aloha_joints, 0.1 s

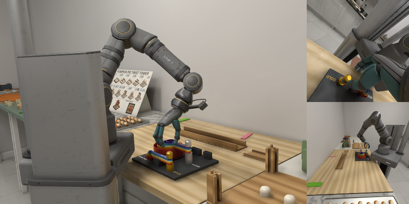R joints 20 37 -65 123 13 76 141, 61 -245 111, -2 0 -100, -53 85 2, 34, tips 13 16 104, 18 63 106, 3 63 105. Torso joints 596. Base. Camera -932 -373 444, 97 17 -19, 16 -99 -6
[0.343, 0.639, -1.136, 2.138, 0.234, 1.327, 2.462, 0.42, 0.013, 0.016, 0.104, 0.018, 0.063, 0.106, 0.003, 0.063, 0.105, 0.596, 0.000, 0.000, 0.000]

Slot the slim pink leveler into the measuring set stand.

[0.343, 0.639, -1.136, 2.138, 0.234, 1.327, 2.462, 0.51, 0.012, 0.005, 0.106, 0.016, 0.075, 0.107, 0.004, 0.047, 0.094, 0.596, 0.000, 0.000, 0.000]
